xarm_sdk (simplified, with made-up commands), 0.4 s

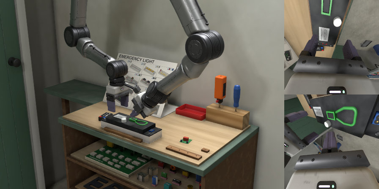R 42 -94 126, -12 70 -71, 12 -70 -71, 0. L 36 18 132, 0 0 -100, -99 -16 0, 73. Base. Camera -922 -1266 737, 62 72 -33, 76 -65 -1
right.set_servo_cartesian([42.4, -94.2, 126.3, -135.0, 0.0, 9.6])
right.set_gripper_position(0)
left.set_servo_cartesian([36.5, 17.5, 132.0, 179.9, 0.2, -80.7])
left.set_gripper_position(664)
base.move(0.0, 0.0, 0.0)

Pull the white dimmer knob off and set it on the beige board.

right.set_servo_cartesian([39.2, -72.9, 93.2, -134.9, 0.0, 10.1])
left.set_servo_cartesian([32.2, -7.3, 105.1, 179.9, 0.2, -80.1])
left.set_gripper_position(348)
base.move(0.0, -0.1, 0.0)
